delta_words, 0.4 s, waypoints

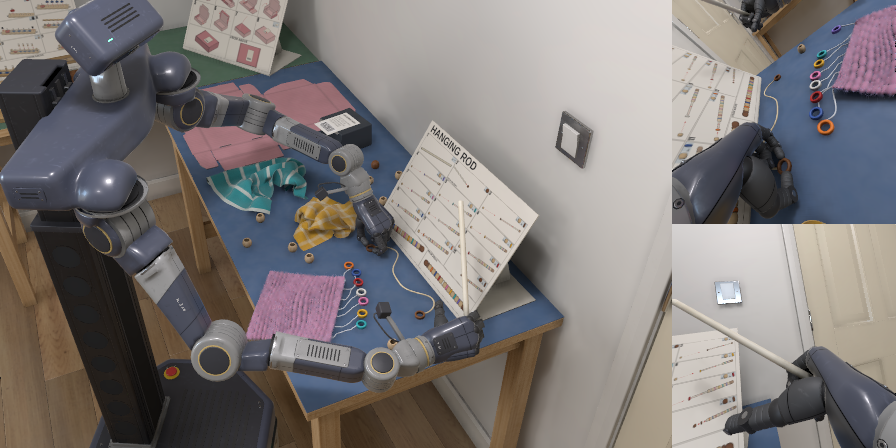R 251 1048 987, 53 40 75, 78 -57 -25, 38, tips 60 -13 115, 20 40 66, 6 40 64, -10 37 59, -15 24 70. L 62 1175 1342, 0 100 0, -63 0 78, 9, tips 18 -29 107, 18 -63 108, 7 -44 69, -10 -40 61, -21 -40 55. Base. Camera 1953, -1 63 78, 100 2 0

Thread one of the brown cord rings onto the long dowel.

R left 1 close 1t500500501i500500500m500500500r499504499l503500499 L right 5 up 33 near 6 tipnear 1 ccw 3 tipleft 2 close 9t500497499i501504498m500500497r500499497l500499497 B500500500
